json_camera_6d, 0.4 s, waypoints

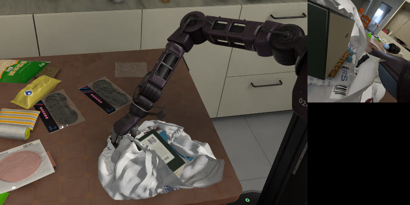R -93 147 1238, -6 88 48, -81 23 -54, 18, tips 13 25 104, 18 56 106, 3 56 105, -11 56 102, -24 58 92. Base. Camera 1720, 6 -75 -65
{"arm": {"position": [-0.093, 0.147, 1.238], "rotation": [0.581, 0.419, -0.698, -0.811, 0.234, -0.535], "gripper": 0.018, "thumb": [0.013, 0.025, 0.104], "index": [0.018, 0.056, 0.106], "middle": [0.003, 0.056, 0.105], "ring": [-0.011, 0.056, 0.102], "little": [-0.024, 0.058, 0.092]}, "base": [0.000, 0.000, 0.000]}

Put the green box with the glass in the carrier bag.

{"arm": {"position": [-0.070, 0.139, 1.255], "rotation": [0.470, 0.458, -0.754, -0.879, 0.161, -0.449], "gripper": 0.034, "thumb": [0.012, 0.008, 0.106], "index": [0.018, 0.055, 0.105], "middle": [0.003, 0.056, 0.105], "ring": [-0.011, 0.056, 0.102], "little": [-0.023, 0.058, 0.092]}, "base": [0.000, 0.000, 0.000]}
